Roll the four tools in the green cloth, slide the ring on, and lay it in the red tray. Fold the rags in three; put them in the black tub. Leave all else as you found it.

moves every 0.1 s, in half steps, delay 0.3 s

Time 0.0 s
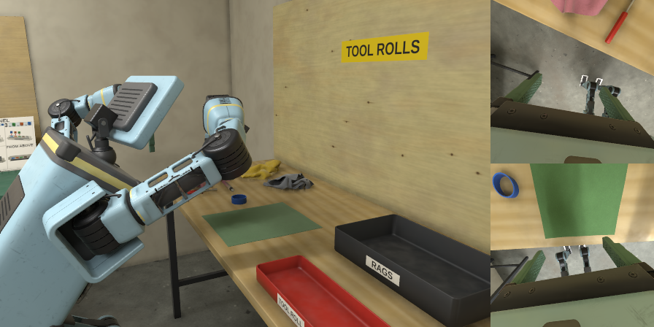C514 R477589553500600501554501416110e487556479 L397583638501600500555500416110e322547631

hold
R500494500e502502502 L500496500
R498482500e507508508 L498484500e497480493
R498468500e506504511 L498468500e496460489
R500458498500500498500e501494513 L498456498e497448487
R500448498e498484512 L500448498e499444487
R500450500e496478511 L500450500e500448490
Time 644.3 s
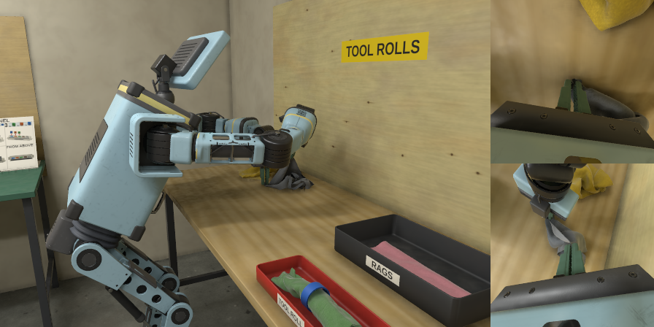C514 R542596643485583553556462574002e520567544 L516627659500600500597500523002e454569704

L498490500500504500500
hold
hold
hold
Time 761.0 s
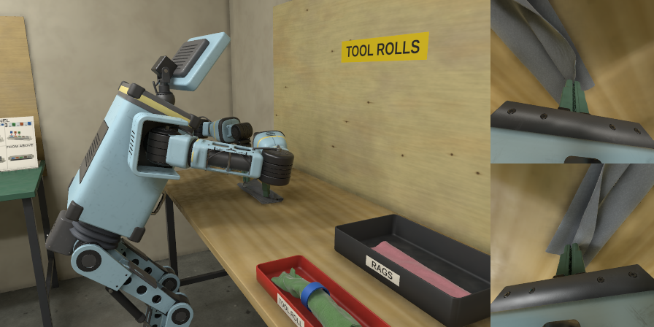C514 R516627610503600507541493591002e519577529 L497625660507600498410507542002e440576717

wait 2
R504496501500502500500 L505496503500498500500
R509490504502506500500 L511490506498494500500
R515484507504508501500 L521484508496492499500
R521482508504508501500 L527482510496492499500
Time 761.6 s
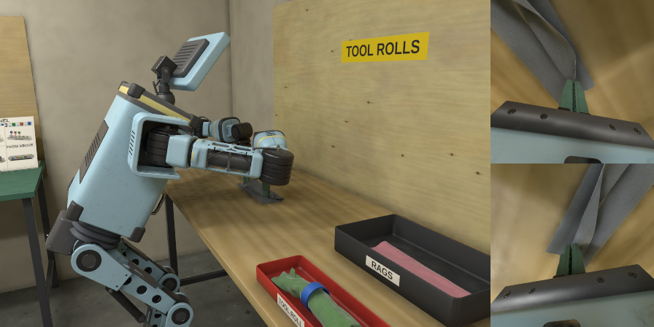C514 R516627610503600507541493591002e519577529 L497625661507600498410507542002e440576717

R525480507504508503500 L530480512496492499500
R525480509504508503500 L530480512496492499500
R527484510502508502500 L532482513496494499500
R529486510502508502500 L534484513498494502500
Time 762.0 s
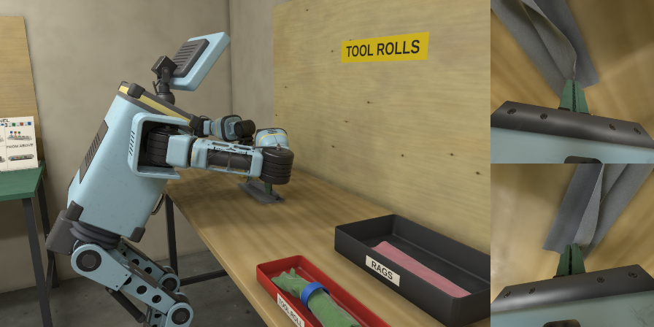C514 R520623611502600509547491588002e519575529 L502621663508600495407509536002e441574717

R532486513504510503500 L538484516496494501500
R532488511503510505500 L536486514496496501500
R527490510 L529490510496496499500
R517494506502504500500 L519494508498498500500
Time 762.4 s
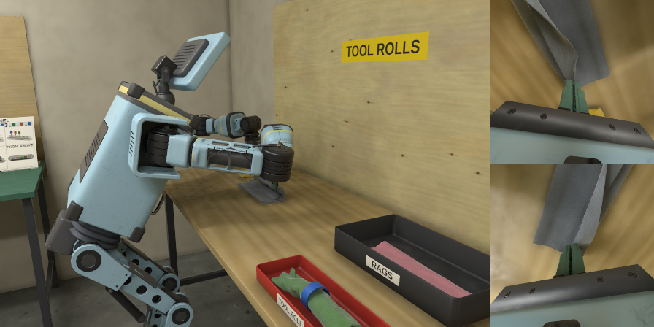C514 R525619613501599511552490585002e520574531 L509618665507599493405509531002e444573714

R504498501500500500500 L505498503500500500500
R495504497498496500500 L495504497504504501500
R485508495496492497500 L485510495506508499500
R479512494495490495500 L479514492506510499500
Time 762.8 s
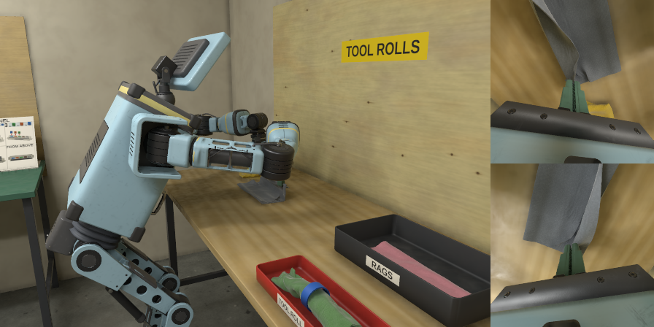C514 R530618615500599513556490582002e520574532 L514616667507599490405510529002e445572713

R479514492495490497500 L475516491506512501500
R479516492494490499500 L477516491505510503500
R481518494494492499500 L479518492505508503500
R481520494494494501500 L479522492505506505500
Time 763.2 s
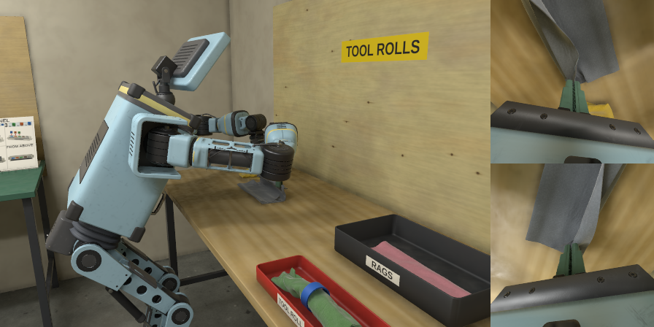C514 R527620614501600510551491586002e520574532 L511618666507600494407509535002e444573714

R481524494492494500500e500500508 L481524494505506505500
R481526494492494500500 L481524492505506505500e503504496
R485520495494496501500 L485520495505504505500e503502496
R491514494494498501500 L489514496503502505500e505502495
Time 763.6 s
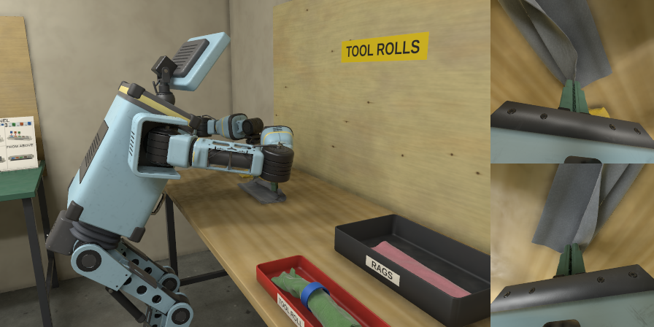C514 R523624612501600505546495589002e520575533 L506623664504600498409504541002e444575714

R496506497496498501500 L495508497501502504500e502498498
L498504500e502498498
R500500500
hold
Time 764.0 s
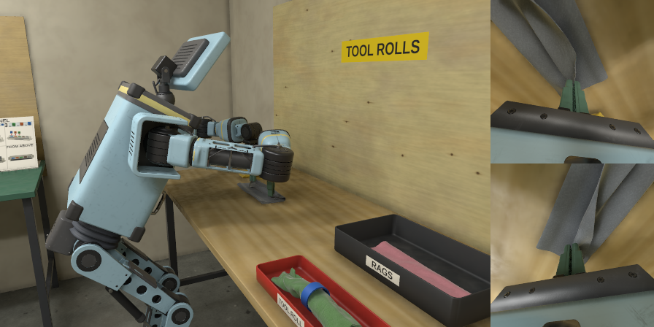C514 R520628611500600500543500590002e520576534 L503627663500600500410500543002e445575713

hold
R496500497 L496500499
R495502497 L492500498
R495502495 L490500498
R497500495500500500509 L492502498500500500509
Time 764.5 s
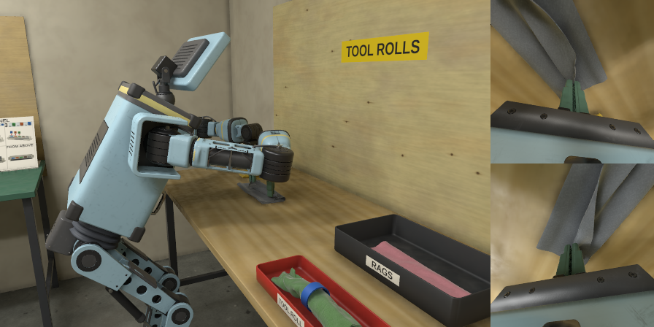C514 R520628611500600500543500590002e520576534 L503627663500600500410500544002e445575713

R498500500 L498502498
R501500504500500500513 L505500497500500500518
R504498509 L507498495
R506496511500500500510 L509496496500500500510
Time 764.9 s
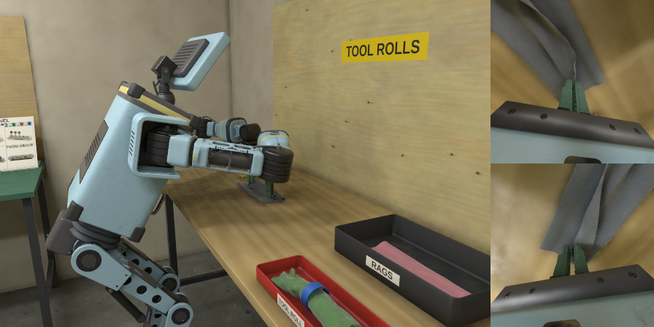C514 R519628611500600500543500590011e519576533 L501627663500600500410500544011e444575713

R504496511 L509496496
R502496509500500500510 L507496495500500500510
R505496507 L507496495
R505496507500500500510 L507496497500500500510
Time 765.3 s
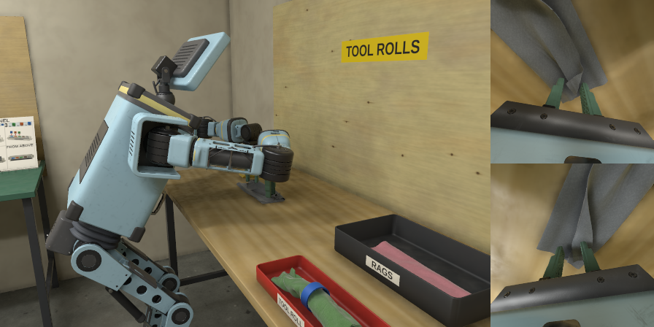C514 R520627613500600500543500590039e520576535 L503626661500600500410500544038e446575712

R503498507 L506498499
R501498504 L504498499
R502498502
hold
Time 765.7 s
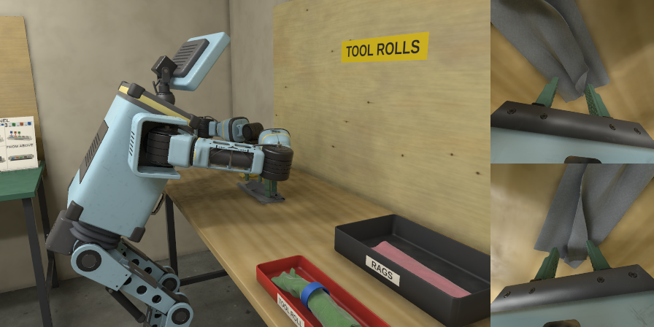C514 R520627614500600500543500590052e520576537 L505626661500600500410499543052e447575711

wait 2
R501504504 L494504501
R503508507 L489508502
R503510505 L487510501
R502510502 L489508502
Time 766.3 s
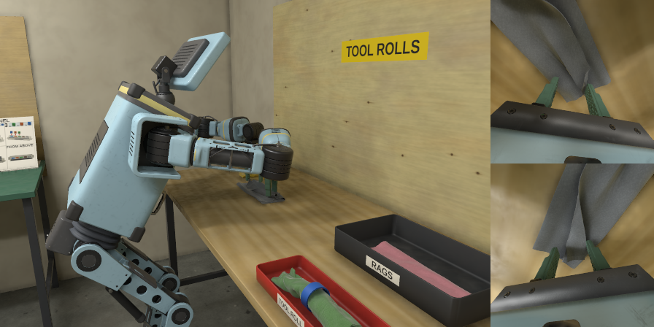C514 R521626615500600500543500590052e520576538 L505625661500600500410500544052e447575711

R500510500 L488506500
L488504500
R496502497 L485504501
R493502492 L485502501
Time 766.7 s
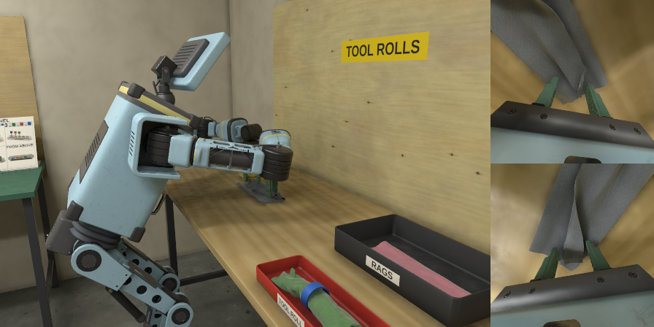C514 R521628616500600500543500590052e519577538 L502627661500600500410500544052e445576713

R486502487 L484500501
R481500482 L481500502
R478498479 L479500502
R476500479 L479500502
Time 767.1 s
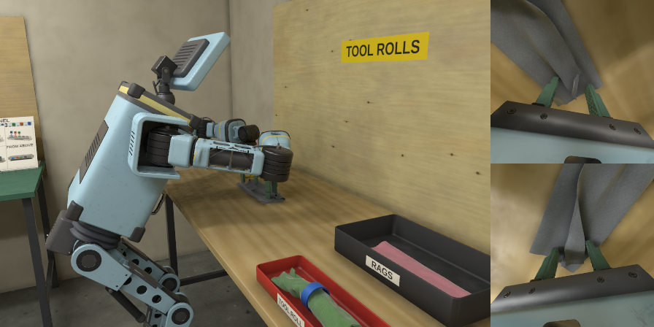C514 R520629615500600500543500590052e519577537 L499628661500600500410500544052e443576714

R476500479 L479500502
R478500479 L481500502
R478500479 L480500500
R478500479 L480500500
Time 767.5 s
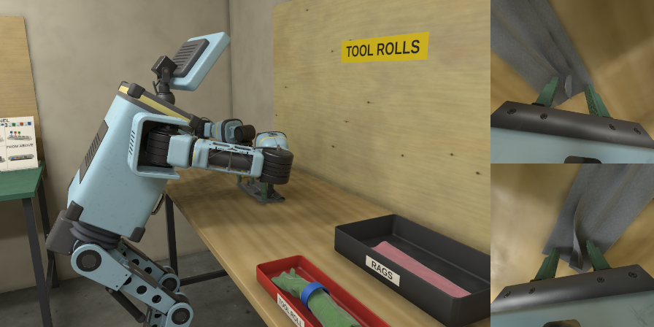C514 R515629610500600500543500590052e519578532 L495628662500600500410500544052e440577716

R476500479 L477500501
R476500479 L477500501
R478500479 L477500501
R479500481 L479500502
